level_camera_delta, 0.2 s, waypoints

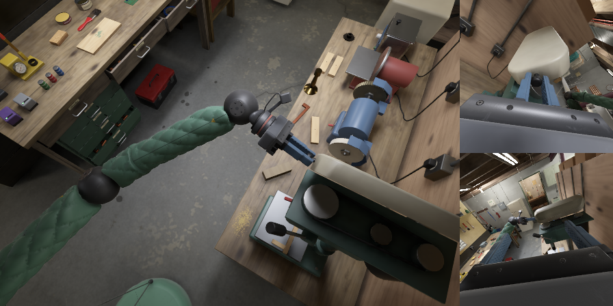R 29 395 -261, 43 7 90, 89 15 -44, 110. L 181 572 235, 79 19 -59, -43 -52 -74, 22. Camera 1204, -2 92 40, 100 2 0

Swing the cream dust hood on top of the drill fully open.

R500500500 L508501511483496504478
